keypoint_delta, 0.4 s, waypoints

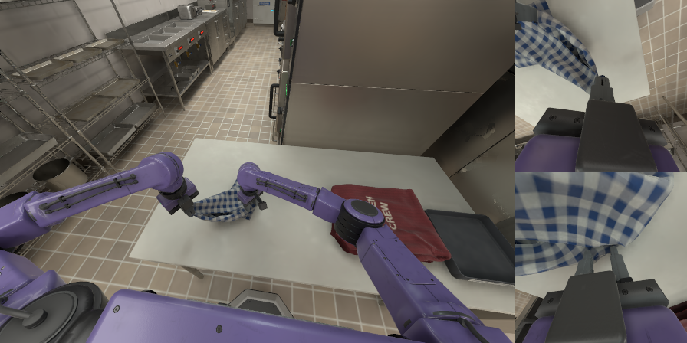R -28 662 365, 0 100 0, 73 0 68, 34. L -226 519 266, 1 100 0, -67 0 -74, 2. Base. Head 8 50. Camera 691, 0 77 64, 100 0 0

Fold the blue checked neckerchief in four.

R502506501493499493499502500 L500500500503500503497500496
